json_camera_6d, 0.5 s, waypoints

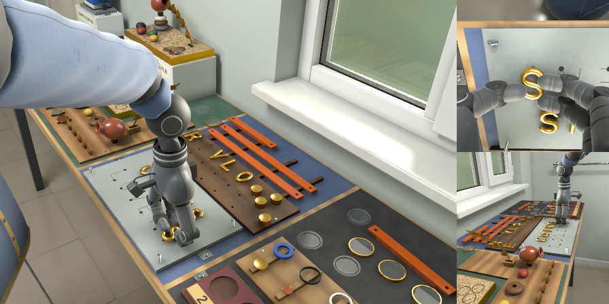R -106 162 874, -2 84 54, -53 -46 71, 13, tips 0 -19 158, 15 15 161, -15 17 160. Base. Camera 623, 2 -84 -55
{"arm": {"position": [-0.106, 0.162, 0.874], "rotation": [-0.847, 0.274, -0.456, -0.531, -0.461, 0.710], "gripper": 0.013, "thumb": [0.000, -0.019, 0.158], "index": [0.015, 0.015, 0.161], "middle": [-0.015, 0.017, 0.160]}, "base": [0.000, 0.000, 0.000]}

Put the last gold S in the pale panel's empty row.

{"arm": {"position": [-0.106, 0.162, 0.874], "rotation": [-0.847, 0.273, -0.456, -0.531, -0.462, 0.710], "gripper": 0.020, "thumb": [0.000, -0.022, 0.159], "index": [0.015, 0.019, 0.161], "middle": [-0.015, 0.021, 0.161]}, "base": [0.000, 0.000, 0.000]}
